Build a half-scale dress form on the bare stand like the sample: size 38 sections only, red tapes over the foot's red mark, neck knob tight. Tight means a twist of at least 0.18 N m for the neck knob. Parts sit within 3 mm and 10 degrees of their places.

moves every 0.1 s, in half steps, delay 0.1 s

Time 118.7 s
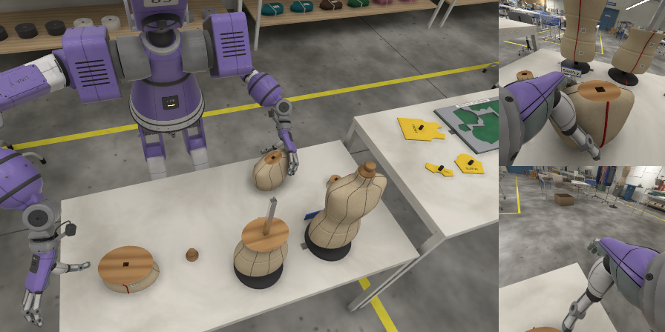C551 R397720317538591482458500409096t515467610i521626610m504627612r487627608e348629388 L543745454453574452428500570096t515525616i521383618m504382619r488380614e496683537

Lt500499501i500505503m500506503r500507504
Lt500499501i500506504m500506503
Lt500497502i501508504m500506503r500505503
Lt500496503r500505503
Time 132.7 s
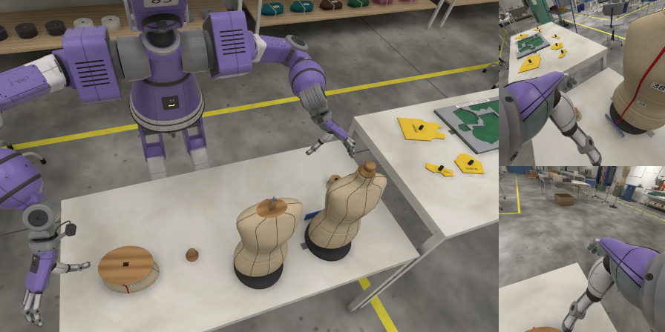C551 R397719317538591482458500409096t515467610i521626610m504627612r487627608e348629389 L585705432497594466402491485096t515532611i521375611m504374612r487374608e552662519

L526544523509464499500
L527544519509464499500
L525544519508464501500e523490468
L525544519510464501500
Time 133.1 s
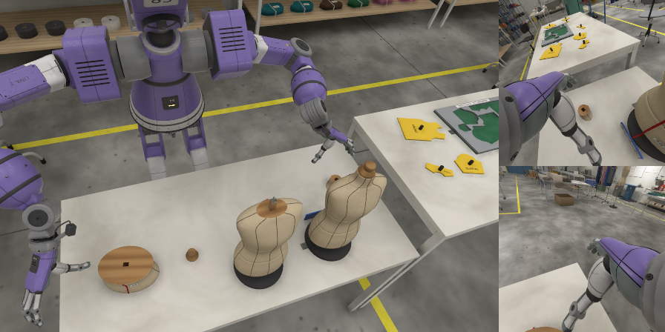C551 R397720317538591482458500409096t515467610i521626610m504627612r487627608e348629388 L591715437506596472409493458096t515532611i521375611m504374612r487374608e556661513

L525542519510464503500
L524544516510464503500e524492458
L524544516510464503500e523494455
L526542517510464503500e514512456
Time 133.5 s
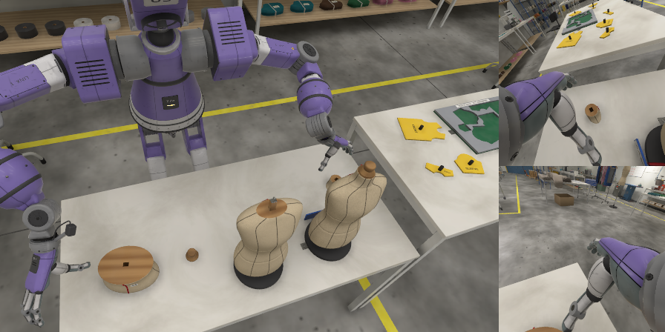C551 R397720317538591482458500409096t515467610i521626610m504627612r487627608e348629388 L597725441510598481424495435096t515532611i521375611m504374612r487374608e561660505

L527544515509464505500
L525548513509464505500
L523548512509466505500
L520550509507468504500
